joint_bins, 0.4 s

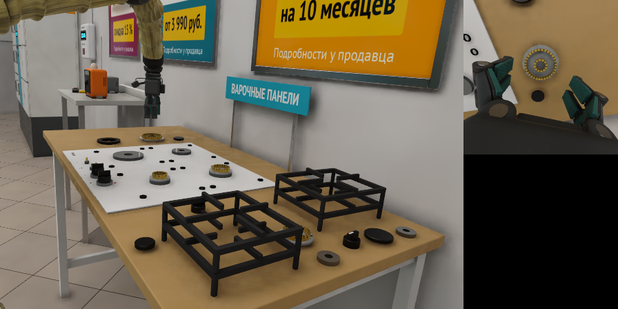R joints 110 6 44 67 -50 -62 93, 909 24 108, 0 0 -100, 77 63 0, 99. Torso joints 657. Base. Camera -173 -1102 344, 81 53 -24, 56 -82 7

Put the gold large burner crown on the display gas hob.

120 123 119 124 132 139 178 228 127 128 128 128
